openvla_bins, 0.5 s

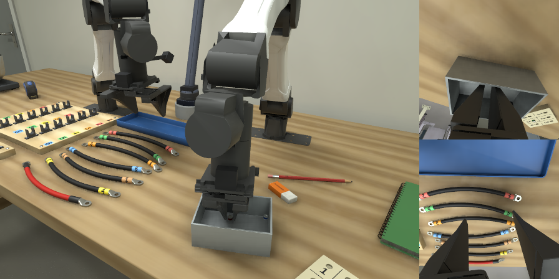R -149 -72 722, 2 89 45, 94 13 -31, 75. L 35 126 498, -2 96 26, 98 7 -16, 12. Camera 344, 0 -91 -42

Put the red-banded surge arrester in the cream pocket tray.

128 128 128 128 128 128 255 128 128 128 128 128 128 11
